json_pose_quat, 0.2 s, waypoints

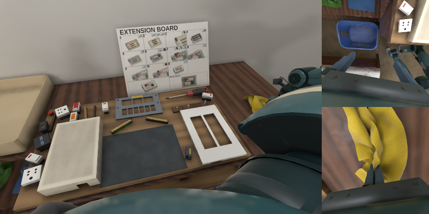R 187 -646 15, -1 -1 -100, -35 -94 1, 2. L 398 310 164, -1 -1 -100, -50 -87 1, 110. Base. Head -34 46. Camera 96 -45 510, 58 -39 -72, -55 -83 0
{"right": {"position": [0.187, -0.646, 0.015], "rotation": [0.004, 0.984, -0.180, -0.005], "gripper": 0.002}, "left": {"position": [0.398, 0.310, 0.164], "rotation": [0.004, 0.966, -0.259, -0.003], "gripper": 0.110}, "base": [0.000, 0.000, 0.000], "head": [-0.588, 0.798]}

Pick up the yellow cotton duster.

{"right": {"position": [0.187, -0.646, 0.014], "gripper": 0.042}}
